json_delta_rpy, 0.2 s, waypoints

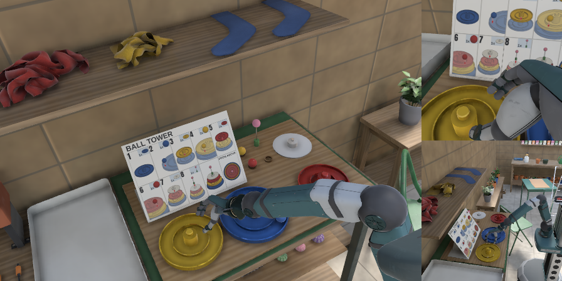R 591 308 107, 14 61 -78, 97 -23 0, 58, tips 15 10 124, 21 83 125, 4 83 125. Base. Camera -123 567 1050, 71 -32 -63, -47 -88 -9

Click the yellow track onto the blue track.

{"arm": {"position": {"x": 0.8, "y": 7.1, "z": -0.4}, "rotation": {"roll": 0.4, "pitch": -0.2, "yaw": 0.3}, "grip": 0.61, "thumb": {"thumb_x": 0.1, "thumb_y": 0.5, "thumb_z": 0.0}, "index": {"index_x": -0.1, "index_y": -0.2, "index_z": 0.0}, "middle": {"middle_x": 0.0, "middle_y": 0.3, "middle_z": 0.0}}, "base": {"forward": 0.3, "left": 0.0, "turn_left": 0.0}}
